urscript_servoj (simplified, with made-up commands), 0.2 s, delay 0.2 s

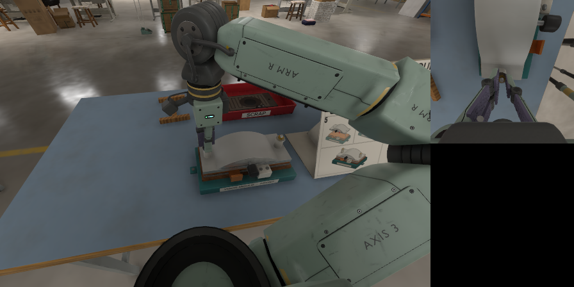R joints 82 113 -57 128 -51 99 -38, 520 -43 968, 0 0 -100, -100 -6 0, 12. Torso joints 557. Base. Head -10 48. Camera 234 -14 1285, 66 -12 -74, -17 -98 0
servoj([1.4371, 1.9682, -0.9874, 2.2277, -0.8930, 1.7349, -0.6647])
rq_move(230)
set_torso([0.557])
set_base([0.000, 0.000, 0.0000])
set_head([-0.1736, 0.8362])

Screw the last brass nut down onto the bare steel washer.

servoj([1.4356, 1.9747, -0.9907, 2.2250, -0.8920, 1.7297, 0.2594])
rq_move(242)
set_base([0.000, 0.000, 0.0003])
